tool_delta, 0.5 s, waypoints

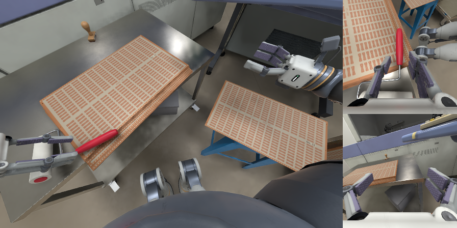R 250 255 304, -77 11 63, 64 23 73, 120. L -282 315 33, 56 79 23, 50 -10 -86, 45. Camera 970, 0 92 39, 100 0 0

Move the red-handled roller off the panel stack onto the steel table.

R500500500 L501500533500500500500
